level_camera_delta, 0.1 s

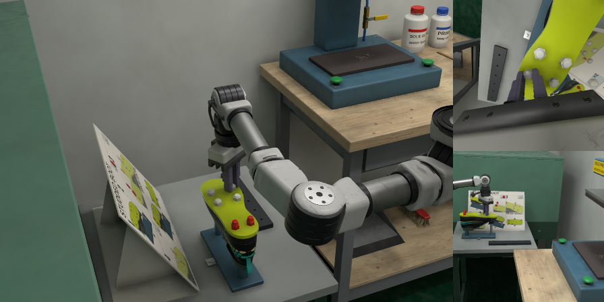R -13 756 1112, 0 100 1, -59 1 -80, 15. Base. Camera 1717, -2 51 86, 100 3 0

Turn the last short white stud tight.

R500501499500504500511 B500500500
